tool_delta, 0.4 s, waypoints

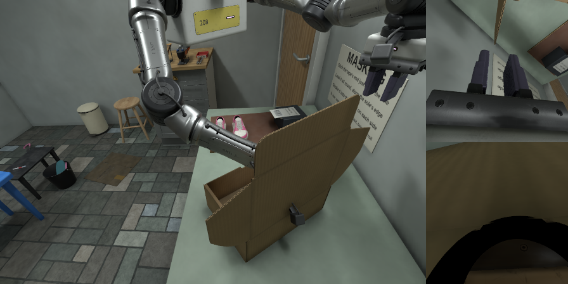R 123 534 361, 0 100 0, -87 0 -50, 50. L 329 199 398, 0 100 0, -50 0 87, 24. Base. Camera 564, -6 60 80, 100 9 0

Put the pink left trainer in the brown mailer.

R500500458500500500499 L500500500 B500500500
